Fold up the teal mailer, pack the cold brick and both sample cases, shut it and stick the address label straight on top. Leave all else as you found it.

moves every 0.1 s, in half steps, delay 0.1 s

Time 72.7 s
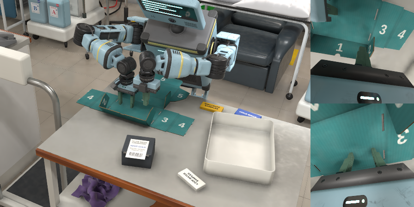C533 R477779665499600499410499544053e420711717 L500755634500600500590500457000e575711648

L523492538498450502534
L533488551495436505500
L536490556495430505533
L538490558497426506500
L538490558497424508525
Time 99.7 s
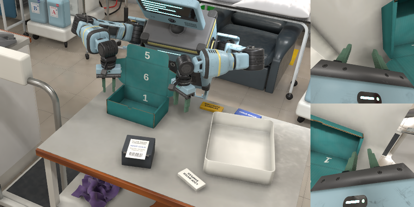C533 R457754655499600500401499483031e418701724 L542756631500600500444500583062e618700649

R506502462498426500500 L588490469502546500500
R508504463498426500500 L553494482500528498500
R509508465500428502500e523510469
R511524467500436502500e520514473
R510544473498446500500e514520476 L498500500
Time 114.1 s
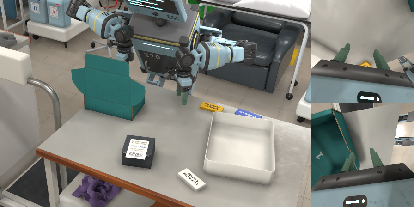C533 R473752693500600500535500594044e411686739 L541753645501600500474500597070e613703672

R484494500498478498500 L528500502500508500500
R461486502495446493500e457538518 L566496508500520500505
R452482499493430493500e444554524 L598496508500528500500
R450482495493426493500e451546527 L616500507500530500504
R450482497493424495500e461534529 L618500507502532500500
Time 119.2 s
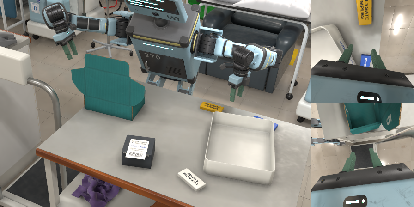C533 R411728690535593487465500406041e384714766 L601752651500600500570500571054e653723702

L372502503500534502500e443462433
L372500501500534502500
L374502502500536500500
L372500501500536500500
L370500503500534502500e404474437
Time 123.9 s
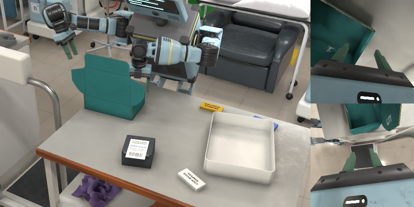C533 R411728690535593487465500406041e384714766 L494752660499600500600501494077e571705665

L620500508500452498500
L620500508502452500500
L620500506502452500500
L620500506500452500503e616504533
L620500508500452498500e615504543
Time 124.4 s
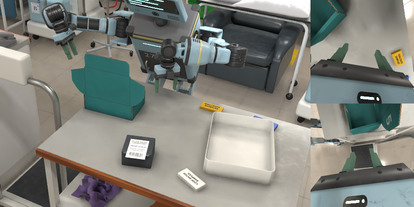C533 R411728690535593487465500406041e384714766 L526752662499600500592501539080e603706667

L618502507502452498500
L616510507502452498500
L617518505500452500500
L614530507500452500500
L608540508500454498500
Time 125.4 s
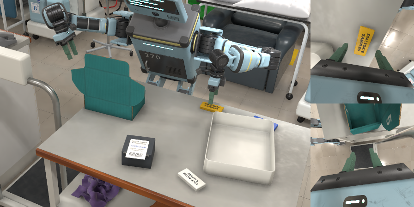C533 R411728690535593487465500406041e384714766 L582764665499600500536501593083e651723698

hold
L504524503500504500495
L508548503500508500492
L506550503
L504540503500504500489
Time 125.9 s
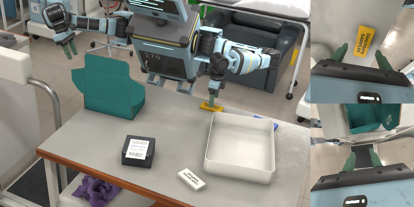C533 R411728690535593487465500406041e384714766 L582769665500600500538500593083e651725699

L502534500
L500528500
L500516500
hold
hold
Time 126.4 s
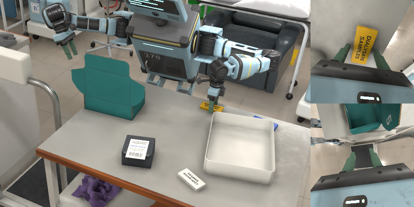C533 R411728690535593487465500406041e384714766 L583778665500600500540500592072e652727700

L500500500500500500474
hold
hold
hold
hold
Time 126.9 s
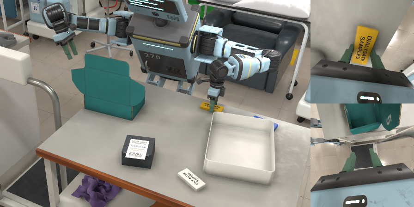C533 R411728690535593487465500406041e384714766 L583778665500600500540500592049e652727700

hold
L500500502500500500495
hold
L500500500
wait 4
L500458500
Re502500500 L496414499e493474491
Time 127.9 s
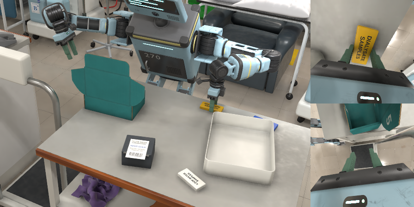C533 R411728690535593487465500406041e384714766 L583777666500600500540500592049e652727700

L482392499500506500500e481460477
L462392498500514500500
L425428501502526498500
L391468500502536498500
L373492499500542500500e407454419
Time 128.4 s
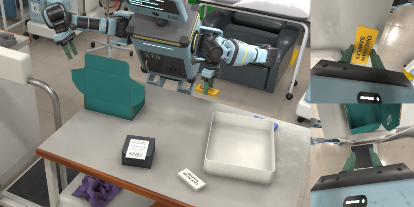C533 R411728690535593487465500406041e384714766 L571753666500600500553500585049e645716691

L370500501500542502500e398462426
L370500501500542502500e393470433
L371502499500544502500e385474442
L371502499500544502500e380482452
L371502499500542502500e376486461
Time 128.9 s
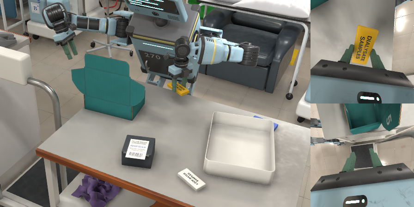C533 R411728690535593487465500406041e384714766 L539752666500600500580499560049e615706672

L371502499498542502500e375492471
L371500499498544502500e373496481
L371502499500544500500e376500492
L371502499500542500500e370500503
L371500499498542502500
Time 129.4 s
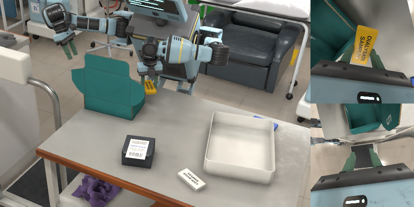C533 R411728690535593487465500406041e384714766 L499752667501600501598499519049e580704665

L371500497498544502500
L373500497500544502500
L373500497500542502500
L381502496498540502500
L424502497498526502500
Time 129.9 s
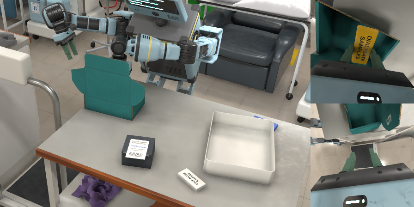C533 R411728690535593487465500406041e384714766 L464752667501600501598500479049e544707673

L472500496
hold
hold
hold
L529500484500504500500
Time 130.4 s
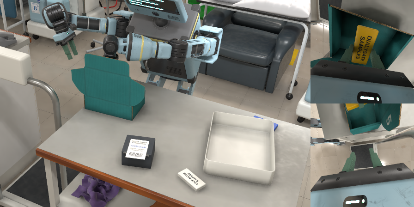C533 R411728690535593487465500406041e384714766 L458753667500600500596500472049e534708679

L557500470500508500500
L570500464500508500500
L563500469500508498500
L537500481
L511500494
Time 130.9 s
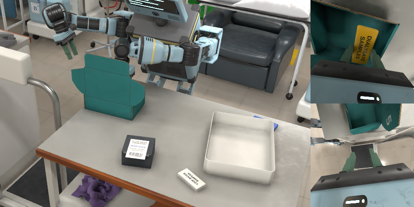C533 R411728690535593487465500406041e384714766 L471753660500600500594500466049e547708671

hold
hold
L504536501e507508495
L508576501
L506594501
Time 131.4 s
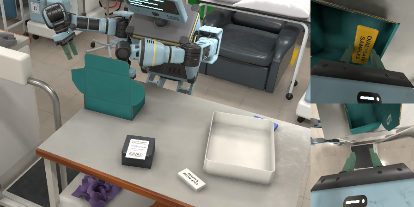C533 R411728690535593487465500406041e384714766 L473758660501600500594499466049e549709670

L502590500
L500572500
L500546500500500500514
L500522500
hold
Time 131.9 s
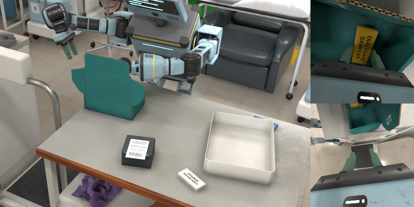C533 R411728690535593487465500406041e384714766 L473777660500600500594500466057e550719667

hold
L500492500
L500456500
L500416500500500500503
L500396502
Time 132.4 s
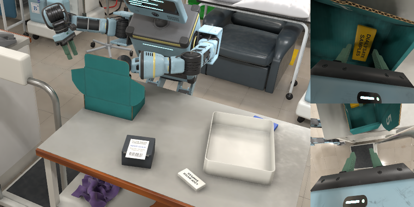C533 R411728690535593487465500406041e384714766 L473771659500600500594500466063e550718668

L500404502
L498442500
L500482500
hold
L500500498
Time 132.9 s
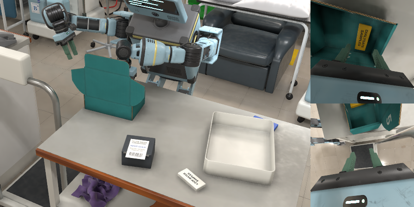C533 R411728690535593487465500406041e384714766 L473755660500600500594500466066e550709670

hold
hold
hold
L541502496500500500486
L582506494500500500473
L594518492e599500472
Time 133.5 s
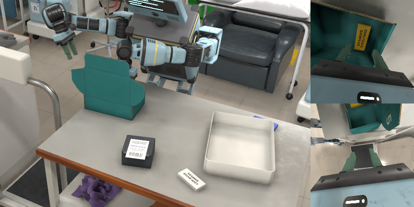C533 R411728690535593487465500406041e384714766 L476755659501600500594499465056e553709669

L580536494502500500494e584514478
L545556497e549526485
L514568498
L502546500
L500514500
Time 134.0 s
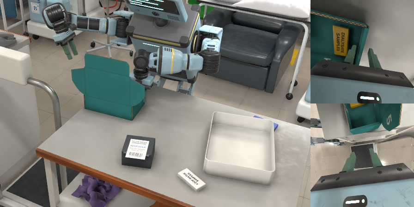C533 R411728690535593487465500406041e384714766 L493766658500600500594500466036e570714663

hold
L500500500500500500471
hold
hold
hold
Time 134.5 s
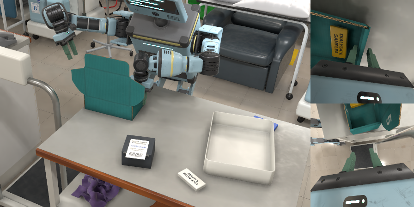C533 R411728690535593487465500406041e384714766 L493768658500600500594500466022e570715663

hold
hold
L500500500498500500497
L500500500498500500497
hold
hold
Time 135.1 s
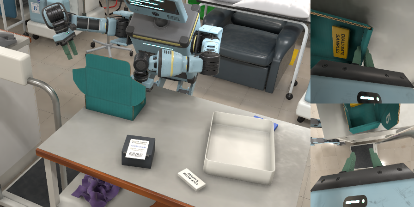C533 R411728690535593487465500406041e384714766 L493768658500600500594500466009e571714663

L503500468500512500500
L505500436500524500500
L506500418500530500500
L505500412498532498500
L503500410498534498500
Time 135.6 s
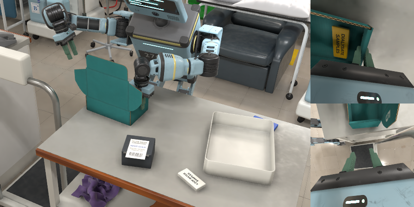C533 R411728690535593487465500406041e384714766 L494768644500600501586500449009e570716663

L501500411500534500500
L498500417500532500500
L499500427498528500523
L498500457498516500500
L500498486
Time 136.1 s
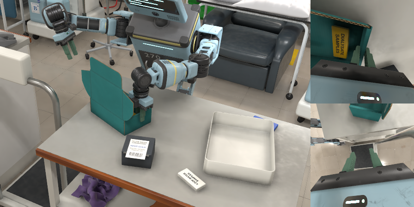C533 R411728690535593487465500406041e384714766 L494768622500600501568501427021e559719665

hold
L500494500498500500506
L500470500
L500440502500500500506
L498424502
